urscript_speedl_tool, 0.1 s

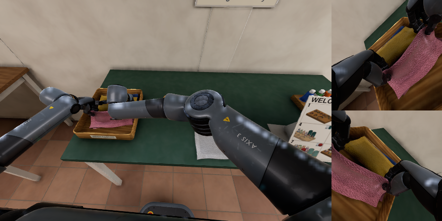R -214 555 467, 0 100 -6, -8 6 99, 4, tips 19 42 122, 25 63 125, 6 62 125, -13 55 121. L -393 556 447, 0 100 -7, -14 -7 -99, 4, tips 17 -39 122, 25 -60 124, 6 -60 124, -14 -59 121. Base. Head 4 50. Camera 629, 0 77 64, 100 0 0

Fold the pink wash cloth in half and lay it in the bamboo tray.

speedl(in_tool([0.004, 0.018, -0.008, -0.06, -0.01, 0.01]), a=5) # right
rq_move(216) # right
set_thumb([-0.011, -0.084, 0.014]) # right
set_index([0.000, 0.049, 0.011]) # right
set_middle([0.000, 0.042, 0.003]) # right
set_ring([0.000, 0.023, 0.000]) # right
speedl(in_tool([-0.007, -0.010, -0.005, 0.05, -0.01, 0.00]), a=5) # left
rq_move(197) # left
set_thumb([-0.004, 0.062, 0.004]) # left
set_index([0.009, -0.042, 0.003]) # left
set_middle([0.000, -0.044, -0.004]) # left
set_ring([-0.005, -0.034, -0.001]) # left
set_base([0.000, 0.000, 0.00])
set_head([0.00, 0.00])
